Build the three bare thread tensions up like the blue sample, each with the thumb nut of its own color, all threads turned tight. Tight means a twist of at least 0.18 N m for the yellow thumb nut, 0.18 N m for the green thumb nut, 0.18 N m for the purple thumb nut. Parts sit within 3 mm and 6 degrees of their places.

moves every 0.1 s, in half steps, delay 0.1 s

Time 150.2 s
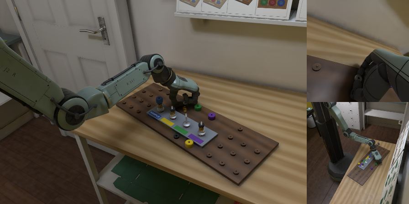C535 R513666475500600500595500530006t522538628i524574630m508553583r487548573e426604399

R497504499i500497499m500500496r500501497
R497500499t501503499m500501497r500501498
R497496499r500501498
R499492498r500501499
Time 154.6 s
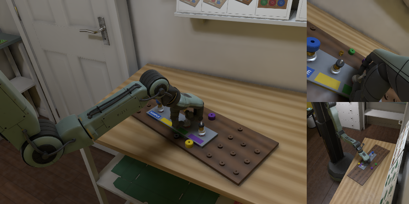C535 R511660438501600500584500555014t522533628i523580630m508552584r487549574e414613376

hold
Rm500500502
Rr500500501
R500498500
R500490500
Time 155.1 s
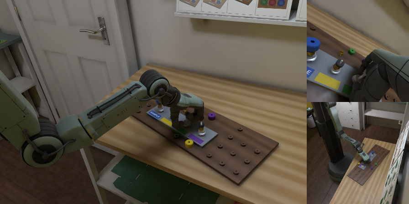C535 R511660438501600500584500555014t522532628i523580631m508552589r487548579e414613376

R500480500
R500462500
R501450504500494500500t500501500i500498500m500500501
R500452514500482500500i500498499m499500500
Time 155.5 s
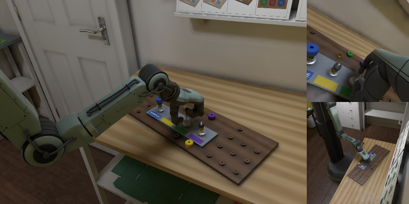C535 R511654438501600500583499555014t522532628i523580631m508552589r487548579e414613376

R500464526500468500500t501504499i501496498m500500497r500500497
R502480539500452500500t501500500i500500501m500501500r500500501
R503494548499440503500t500501500i500499500m500501500r500499500
R504500553499434503500t500499501i500501501m500500502r500500502
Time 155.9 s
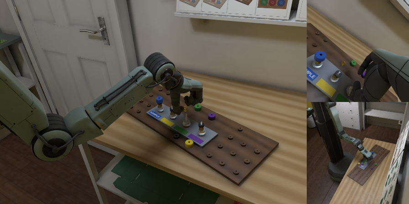C535 R511647446501600500559500581012t523534628i523578630m508553588r487548579e423610381

R503502555500430500500t500500501
R503512555500430500500
R504524553501434502500
R502536547501442502500
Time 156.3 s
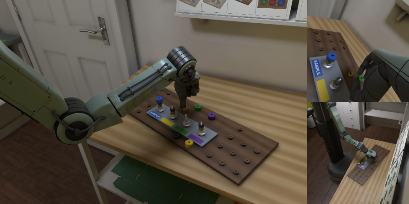C535 R512649457501600499517501599012t522534629i524578631m508552589r487548580e434605386

R502546539501450502500
R501546531501460502500
R500534522502472499500
R499520513502484499500
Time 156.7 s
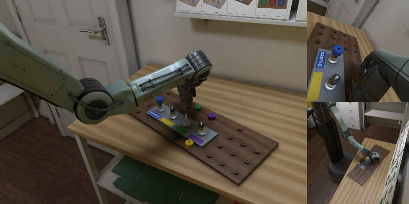C535 R512658465500600500482500598012t522534629i524578631m508552589r487548580e447596394

hold
R500502500
R500502500500500500500
R500500500
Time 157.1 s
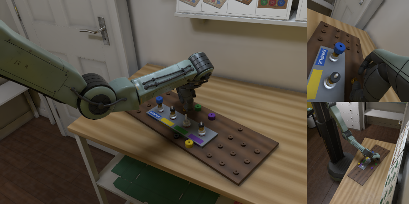C535 R512660466500600500477500597012t522534629i524578631m508552589r487548580e449594396

hold
R500504500
R499510498
R499516498
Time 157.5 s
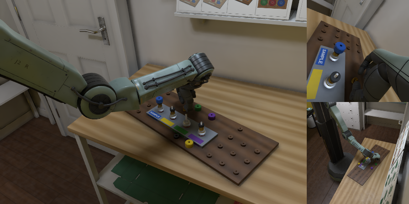C535 R512661466500600500477500597012t522534629i524578631m508552589r487548580e449594396

R500520500
R500520500
R500514500
R500508500
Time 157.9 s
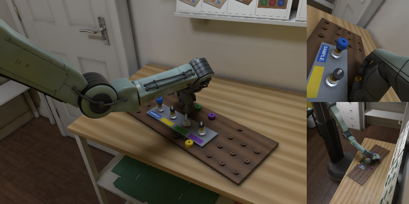C535 R512665466500600500477500597012t522534629i524578631m508552589r487548580e450594396

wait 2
R500500500t500502500i500499500
Rt500505500i500495500
hold
Ri501495500
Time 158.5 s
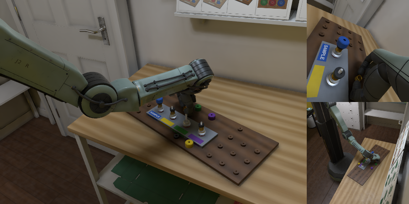C535 R512666466500600500477500597006t523538629i524574631m508552589r487548580e450593396

Ri501495500
Rt500501500i501495500
Rt500498499i500499499
Rt500501498i500499498m500500498r500500498
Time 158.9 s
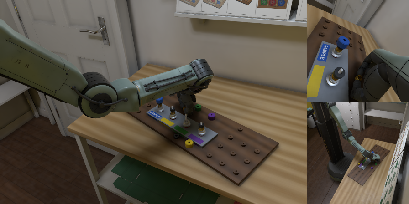C535 R512666466500600500477500597004t522538629i525570631m508552589r487548580e450593396

Rt500502498i500498498m500499496r500500496
Rt500504499i500497499
Rm500500496r500500496
Rm500500496r500500497
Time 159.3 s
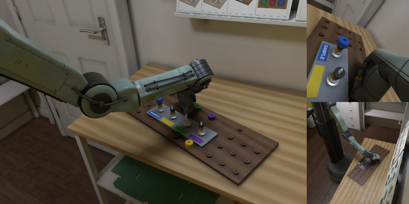C535 R512666466500600500477500597003t522539628i524570630m508552586r487549576e450593396

Ri501497499m500500496r500500497
Rt501503499i501496499m500500496r500501497
R500496500r500501497
R500490500m500501497r500501497
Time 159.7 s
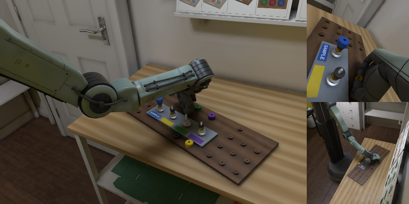C535 R512665466500600500477500597003t523539628i525570630m508552580r487549571e450594396

R501478497
R500466493500502500500
R500456478500512500500
R498448461501522502500
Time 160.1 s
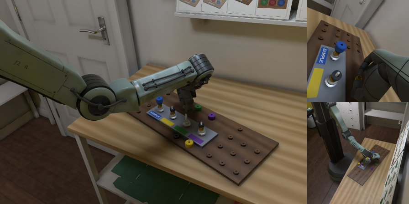C535 R512660464501600500479500598003t523539628i525570631m508553578r487550570e449595395

R497446445501530502500
R497450435500536500500
R499456429498538501500
R499460426498540501500
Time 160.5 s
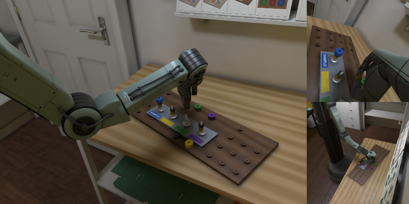C535 R512647450501600501506499600003t523539628i525570631m508553578r487550570e437604385

R500468431498538501500
R497482449498528501500
R499496469500518500500
R501506487
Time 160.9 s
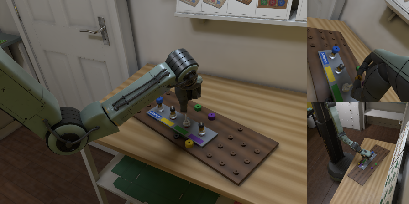C535 R511643439501600501528499596003t523539628i525570631m508553578r487550570e430608379

R501508497
R501506502498500501500
hold
hold
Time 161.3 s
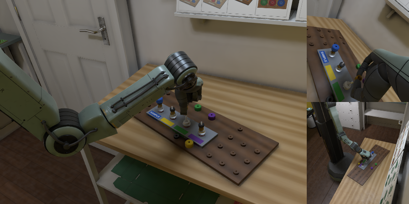C535 R512644439500600500529500596003t523539628i525570631m508553578r487550570e430608379

R499508498
R499516498
R500522500
R500522500
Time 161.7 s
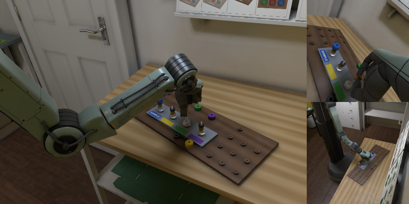C535 R512647438500600500529500596003t523539628i525570631m508553578r487550570e429609379

R498518501
R500512500
R500512500
R500516500
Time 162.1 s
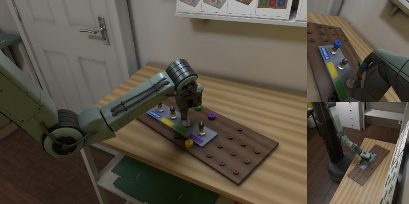C535 R512650438500600500529500596003t523539628i525570631m508553578r487550570e429609378

R500526500
R500532500
R500528500
R500520500i500497499r500501500
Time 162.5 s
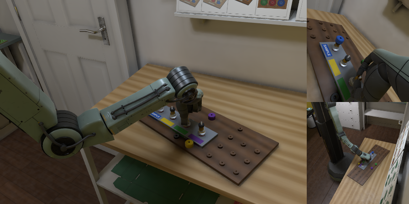C535 R512656438500600500529500596003t523539628i525570631m508553578r487550570e428609378

Rt500501500i500499500
R500502500t500499500i500501500r500499500
Rr500499500
Rt500499500
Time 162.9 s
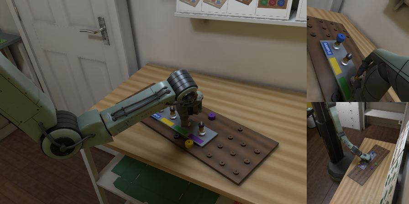C535 R512657438500600500529500596005t523538629i525571631m508553578r487550570e428609378

Rt500499500i500501500
Rt500496501i500503500
Rt500494500i499508499m500500503r500500503
Rt500497500i499506500m500500507r500499506
